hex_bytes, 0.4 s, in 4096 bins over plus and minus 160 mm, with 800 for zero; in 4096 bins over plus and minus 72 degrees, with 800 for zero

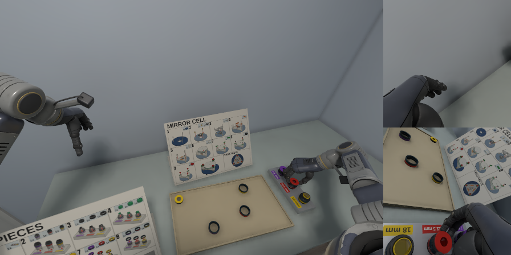R 455 652 430, 0 100 0, -94 0 34, 32, tips 15 21 124, 24 69 126, 7 67 126, -10 40 66, -21 39 59. L -332 352 382, 0 100 0, 24 0 -97, 96, tips 15 12 123, 21 -106 124, 4 -106 125, -13 -107 122, -28 -104 102. Base. Camera 716, 0 63 78, 100 0 0

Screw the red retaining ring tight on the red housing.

7FD8008187FF80180ED8180E87E7E67FB7B17EF8047BD7E98017FD7CD80F7FE7CC800800800800800800000800800800800800800800800800800800800800800800800800800
